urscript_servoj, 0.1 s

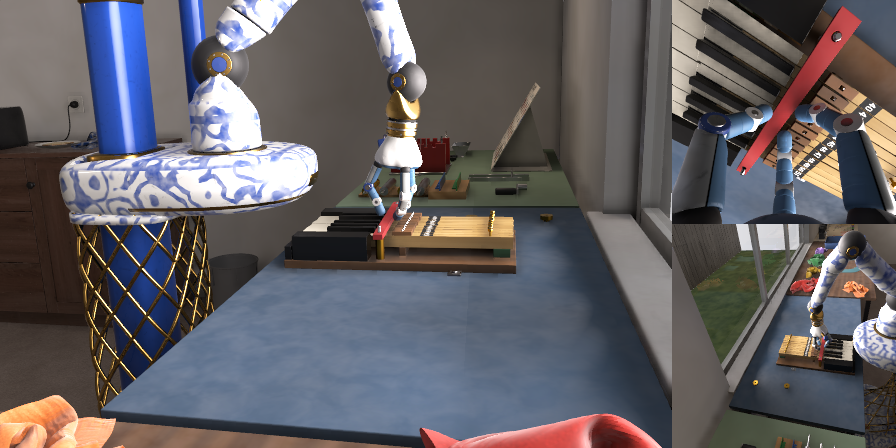R joints -20 39 -19 125 27 28 -21, 390 24 846, -13 0 -99, 99 0 -13, 29, tips 0 -23 146, 19 12 146, -19 12 146. Torso joints 585. Base. Camera 603 -1296 1137, -24 94 -23, 97 23 -5
servoj([-0.3539, 0.6721, -0.3292, 2.1895, 0.4696, 0.4886, -0.3611])
rq_move(203)
set_thumb([0.000, -0.023, 0.146])
set_index([0.019, 0.012, 0.146])
set_middle([-0.019, 0.012, 0.146])
set_torso([0.585])
set_base([0.000, 0.000, 0.0000])

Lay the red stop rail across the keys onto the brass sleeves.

servoj([-0.3949, 0.6350, -0.3460, 2.2060, 0.4577, 0.5022, -0.3255])
rq_move(221)
set_thumb([0.000, -0.020, 0.145])
set_index([0.015, 0.009, 0.144])
set_middle([-0.016, 0.009, 0.144])
